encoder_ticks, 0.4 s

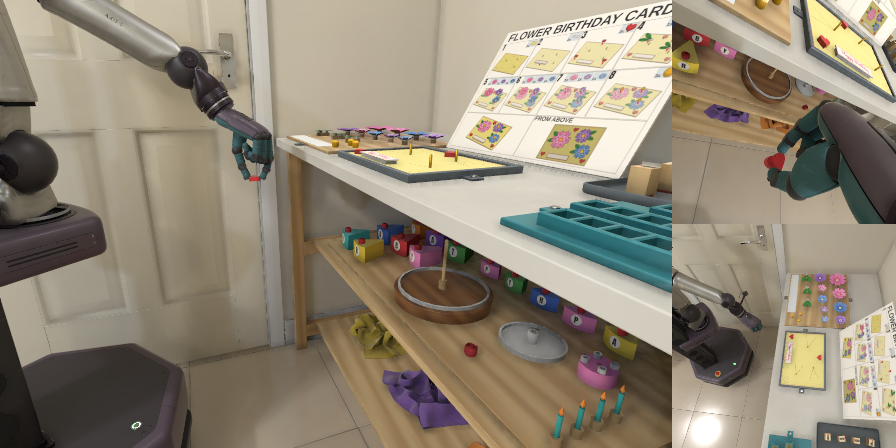R joints 48 2 5 119 -25 25 37, 360 -301 750, 1 0 -100, 50 -87 0, 10, tips 15 28 125, 15 62 126, 6 44 71, -10 41 63, -21 40 57. Torso joints 375. Base. Camera -239 -869 901, 81 50 -31, 52 -85 0
2591,2071,2107,3407,1760,2329,2473,10,15,28,125,15,62,126,6,44,71,-10,41,63,-21,40,57,375,0,0,2048

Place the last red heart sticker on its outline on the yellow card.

2592,2070,2109,3408,1760,2330,2473,0,15,32,124,15,59,125,6,44,71,-10,41,63,-21,40,57,418,0,0,2048
